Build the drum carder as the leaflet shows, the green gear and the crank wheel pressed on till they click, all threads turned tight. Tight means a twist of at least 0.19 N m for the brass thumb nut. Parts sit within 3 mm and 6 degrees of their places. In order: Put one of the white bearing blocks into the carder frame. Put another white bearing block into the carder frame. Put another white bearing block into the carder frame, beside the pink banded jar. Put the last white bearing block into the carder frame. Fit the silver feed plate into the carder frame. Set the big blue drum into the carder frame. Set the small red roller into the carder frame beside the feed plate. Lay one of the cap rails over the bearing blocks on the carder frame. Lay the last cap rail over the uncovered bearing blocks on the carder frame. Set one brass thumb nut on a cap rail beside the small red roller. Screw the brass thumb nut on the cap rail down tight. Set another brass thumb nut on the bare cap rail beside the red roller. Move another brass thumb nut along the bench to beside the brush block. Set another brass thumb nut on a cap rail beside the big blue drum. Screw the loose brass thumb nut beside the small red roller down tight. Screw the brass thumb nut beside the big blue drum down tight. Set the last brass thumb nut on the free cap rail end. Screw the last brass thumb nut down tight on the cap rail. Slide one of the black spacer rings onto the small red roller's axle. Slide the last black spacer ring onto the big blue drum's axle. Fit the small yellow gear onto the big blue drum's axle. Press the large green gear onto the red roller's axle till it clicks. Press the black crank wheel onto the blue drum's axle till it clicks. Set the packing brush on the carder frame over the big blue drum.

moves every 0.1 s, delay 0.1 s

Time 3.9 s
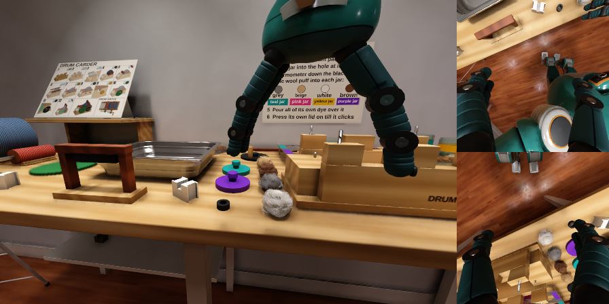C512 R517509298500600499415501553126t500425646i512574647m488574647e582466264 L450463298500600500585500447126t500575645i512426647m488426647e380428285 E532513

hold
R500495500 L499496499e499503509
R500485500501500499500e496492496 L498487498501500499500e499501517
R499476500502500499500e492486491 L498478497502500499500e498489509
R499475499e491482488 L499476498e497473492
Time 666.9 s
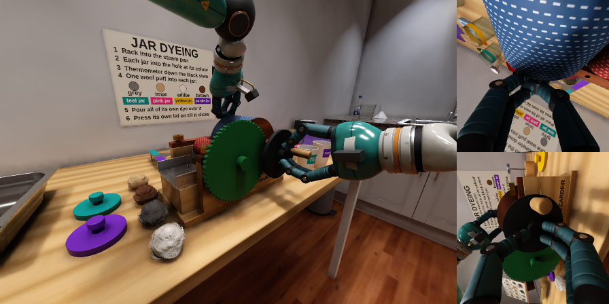C517 R530526336442526577515597480016t500488644i512522646m488519646e611530237 L495510376491574566430543443000t500493639i512495647m488506643e441453292 E500517

R503500496 L499501501
R503500496 L500501501
Lt500513506m500489505
L500500500i500498501
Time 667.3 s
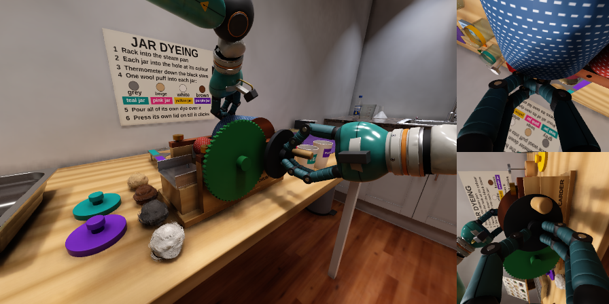C517 R530526335441525577514597480014t500489644i512523647m488519647e611530236 L494510376491574566429542444000t500493639i512496647m488506643e441453292 E500517

hold
Rt500516492i500478492m500482493 Lt500513506
Ri500479492m500483493 Lm500488505
Lt500513506i500497501
L499502501t500513506
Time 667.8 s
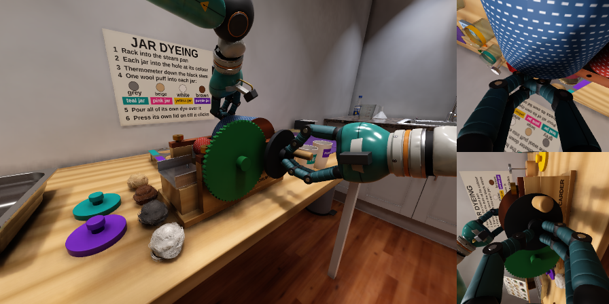C517 R530526335441524577514597481010t500494642i512523648m488519647e612530235 L494510376491574566429542444000t500494638i512496647m488506643e441453292 E500517

hold
Lt500514506i500496501m500487505
L500501501
hold
hold
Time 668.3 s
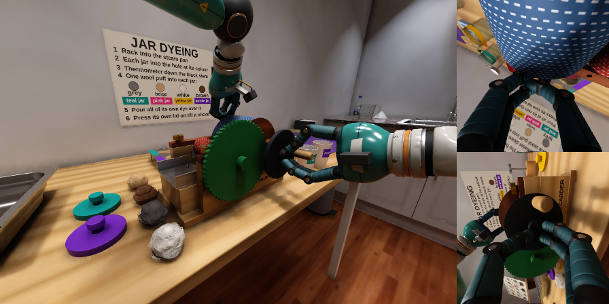C517 R530526335441524577514597481010t500494642i512523648m488518647e612530235 L494511376491574566429542444000t500495638i512496647m488507642e441453293 E500517

Lt500513506i500495502
R502502499
R503502498
R502501498 Lm500486506
Rt500510494i500497499m500496498 Li500494502
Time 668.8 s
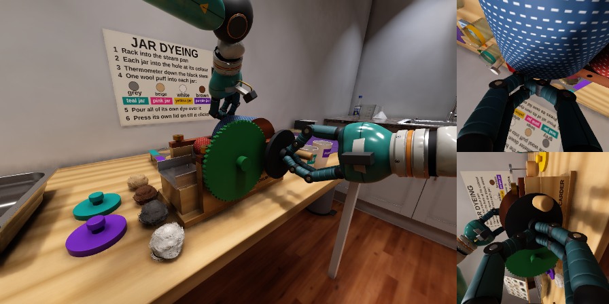C517 R531526335441524577514597480000t500499640i512507641m488507642e612530234 L494511376491574566429542444000t500495638i512496647m488507642e441454293 E500517

Rt500510495i500494499m500493498 Li500495502m500487506
Rt500493506i500506505m500505505 Lt500512506
Rt500494506i500504505m500504505 Lt500512505
Rt500496505i500502504m500502504 Lm500487506
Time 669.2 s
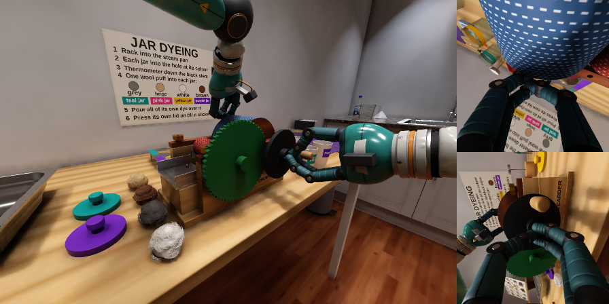C517 R531526334441525577515597480000t500497643i512510645m488510645e612530234 L494510376491574566429542444000t500495637i512496647m488507642e441453293 E500517

Ri500498501m500498501 L500500500
Ri500495500m500495500 Lt500511505i500496502m500487506
Ri500495500m500494500 Lt500510505m500487506
Rt500498501i500497500m500497500
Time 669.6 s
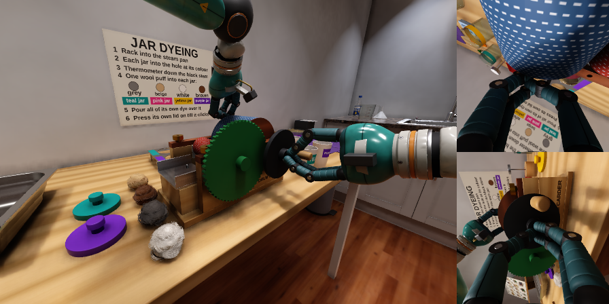C517 R531526334441525577515597480000t500497645i512508647m488508647e612530234 L494510376491574566429542444000t500496637i512497647m488508642e441453292 E500517

Rt500506497i500493497m500493497 Lm500487506
Rt500509495i500492496m500491495
Rt500514492i500488494m500488494
Rt500515491i500487494m500487494
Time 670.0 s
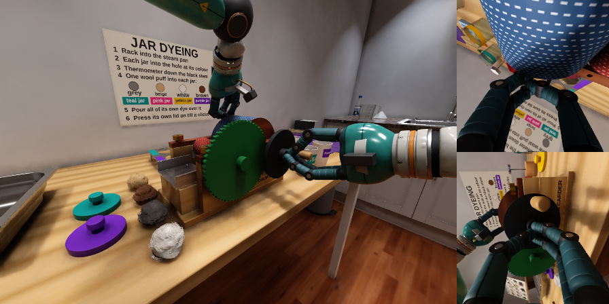C517 R531526334441525577514597480000t500499644i512505646m488505646e612530234 L494510376491574566429542444000t500496637i512497647m488508642e441453292 E500517

Rt500510495i500491496m500491496
Rt500503498i500497498m500496498
Rt500498500i500501500m500501500
Rt500498500
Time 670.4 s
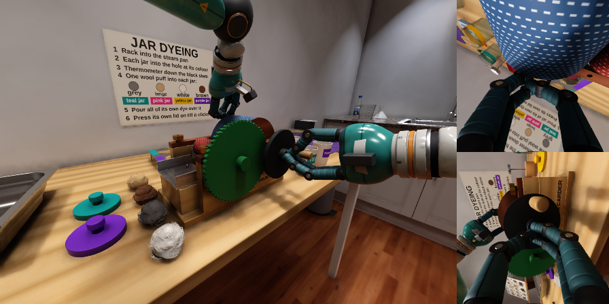C517 R531526334441525577514597480000t500497644i512506646m488506646e612530234 L494510376491574566429542444000t500496637i512497647m488508642e441453292 E500517

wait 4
Lm500487507
Rm500499500
hold
Rt500501501i500499500m500498500 Li500495502
Rt500501500m500498499
hold
Rt500504498i500496498m500496498 Lt500510504
Rt500501500i500499499m500499499
hold
Ri500499500 Lt500509504m500487506
Li500496502
hold
R500501500501500501500t500497500i500501500m500501500
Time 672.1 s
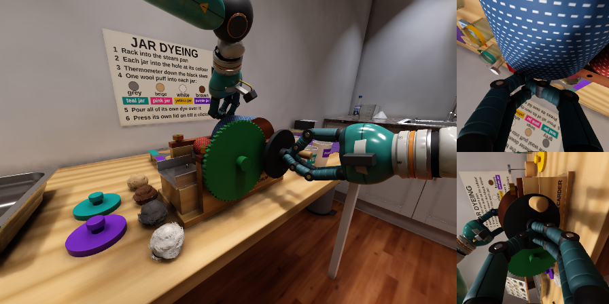C517 R531526334441525577514597480000t500498644i512506646m488506646e612530234 L494510376491574566429542444000t500497637i512498647m488509643e441453292 E500517

R501501500503500502500t500486502i500511501m500510501 Lt500508504
R501502500504500503500t500476502i500520501m500520501
R501503501505499504500t500475501i500521500m500521500
R501503501507499505500t500480500
